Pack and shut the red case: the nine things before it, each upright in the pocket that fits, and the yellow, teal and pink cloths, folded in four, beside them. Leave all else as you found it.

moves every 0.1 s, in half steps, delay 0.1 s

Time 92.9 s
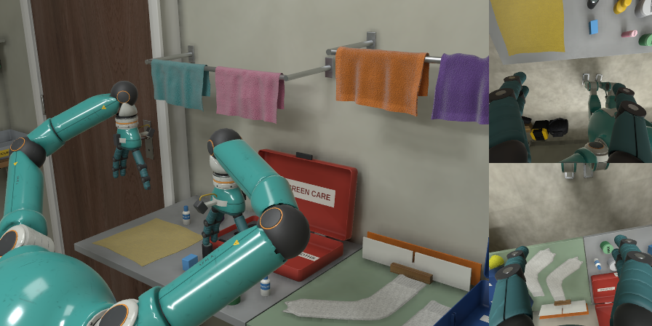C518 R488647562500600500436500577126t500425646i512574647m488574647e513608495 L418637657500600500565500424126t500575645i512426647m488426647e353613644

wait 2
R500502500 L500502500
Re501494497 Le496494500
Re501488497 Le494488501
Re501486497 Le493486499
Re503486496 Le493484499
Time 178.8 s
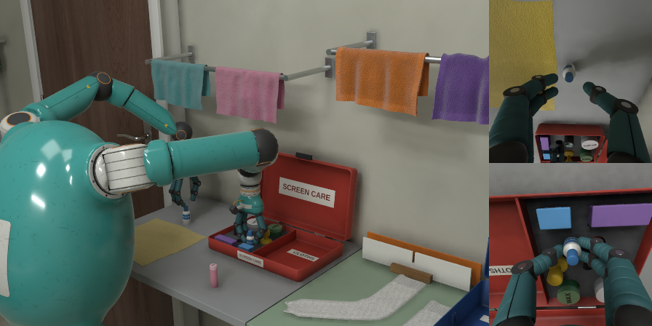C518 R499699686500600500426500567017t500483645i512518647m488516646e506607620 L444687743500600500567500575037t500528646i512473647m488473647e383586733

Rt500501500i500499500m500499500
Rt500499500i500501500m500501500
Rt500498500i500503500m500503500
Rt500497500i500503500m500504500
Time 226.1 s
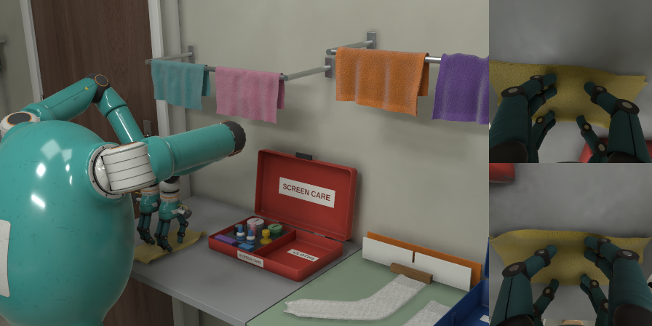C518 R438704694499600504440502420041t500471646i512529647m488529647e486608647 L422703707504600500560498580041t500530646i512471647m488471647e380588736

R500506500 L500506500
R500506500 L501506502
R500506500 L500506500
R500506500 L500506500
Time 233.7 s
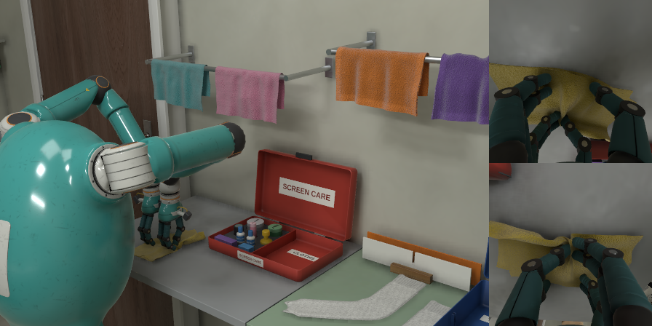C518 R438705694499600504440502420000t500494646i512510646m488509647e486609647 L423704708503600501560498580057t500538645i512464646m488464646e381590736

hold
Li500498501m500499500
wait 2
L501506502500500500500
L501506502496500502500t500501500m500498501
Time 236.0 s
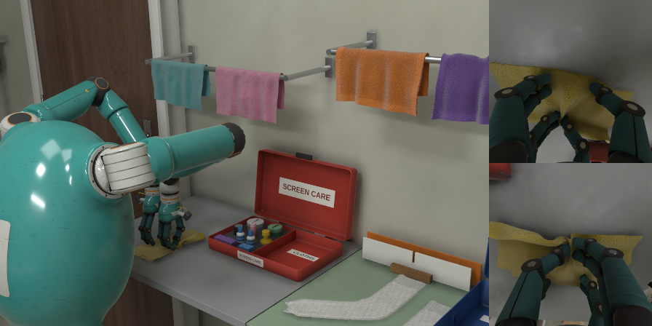C518 R438705694499600504440502420000t500494646i512510646m488509647e486609647 L423704709500600497560503580057t500537645i512463647m488464647e380591736

Lt500495500i500505500m500505500
Lt500495500i500505500m500505500
Lt500495500i500505500m500506500
L499508498t500495500i500505500m500506500
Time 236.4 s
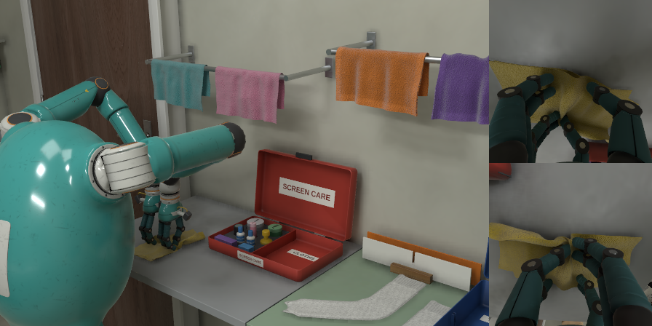C518 R438705694499600504440502420000t500494646i512510646m488509647e486609647 L423704709500600497560503580047t500533645i512468646m488470647e380591736

Lt500495500i500505500m500506500
Lt500495500i500505500m500506500
L497506499t500495500i500505500m500506500
Lt500495500i500504500m500506499
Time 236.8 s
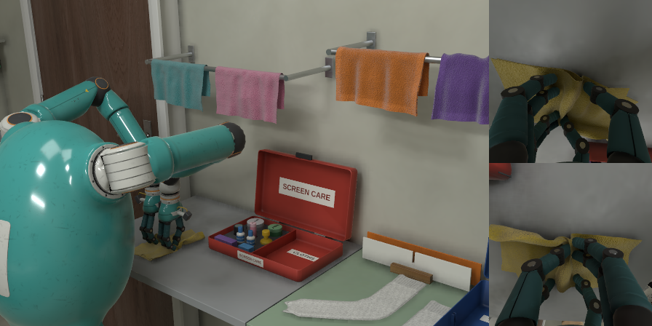C518 R438705694499600504440502420000t500494646i512510646m488509647e486609647 L423704709500600497560502580036t500528645i512472646m488477647e380591736

Lt500496500i500504500m500506499
L498508501t500496500i500504500m500505500
Lt500496500i500504500m500504500
Lt500496500i500504500m500504500
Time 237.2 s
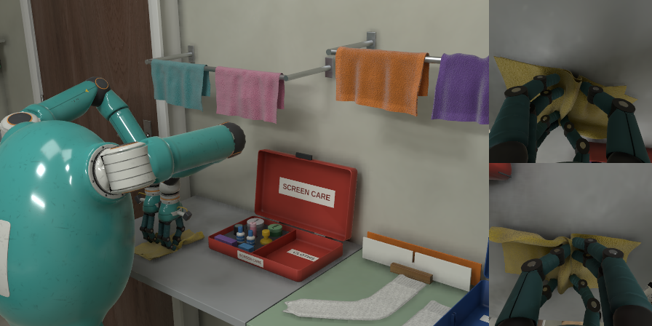C518 R438705694499600504440502420000t500494646i512510646m488509647e486609647 L423704709500600497560502580026t500523645i512477646m488483646e380591736

Lt500496501i500504501m500505500
Lt500496501m500505500
L497506499t500496500i500504500m500505500
Lt500495500i500505500m500505500
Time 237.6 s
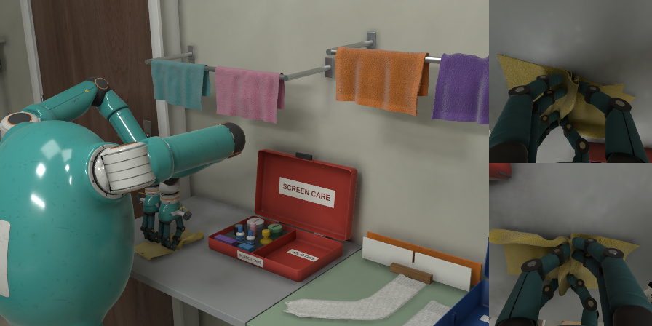C518 R438705694499600504440502420000t500494646i512510646m488509647e486609647 L423704709500600497560502580017t500518645i512481646m488488647e380591736

Lt500495500m500505500
Lt500496500i500504500m500506499
Lt500496500i500504500
Lt500496500i500504500m500506499
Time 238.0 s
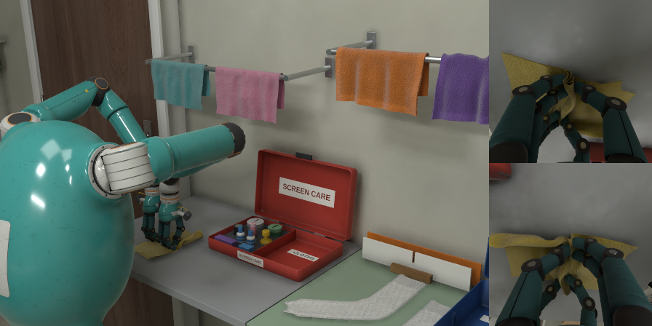C518 R438705694499600504440502420000t500494646i512510646m488509647e486609647 L423704708500600496560503580007t500513645i512485646m488492647e380591736

Lt500496500i500504500m500505500
L498508501t500501500i500505500m500505500
Lt500501500i500505500m500501499
L498508501i500505500
Li500505500
Lt500496499i500503499m500504499
L499506503t500488495i500509496m500510496
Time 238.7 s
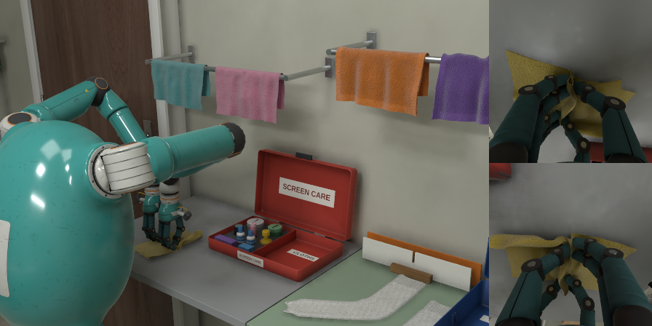C518 R438705694499600504440503420000t500494646i512510646m488509647e486609647 L423704708500600496560503580003t500513646i512491647m488494647e380591736

Lt500480490i500514493m500516492
Lt500478488i500516492m500518491
hold
L498508501
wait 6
R502502499 L498502501500502500500
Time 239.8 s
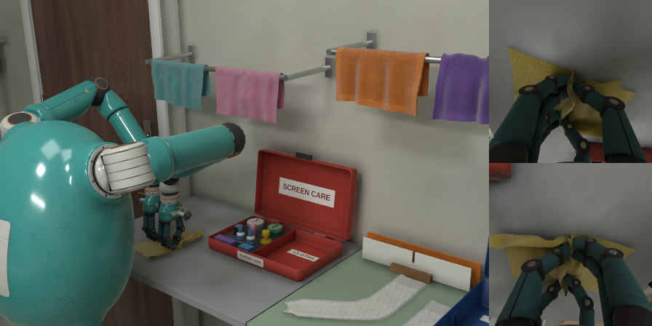C518 R438705694499600504440503420000t500494646i512510646m488509647e486609647 L423704708500600496560503580000t500511645i512492646m488495647e380591736

R504496498498502501500 L498498501502504499500
R504486498496506500500 L499488498502506499500
R502476499496508500500 L498476496504506498500
R502468499498506501500 L500468496504506498500
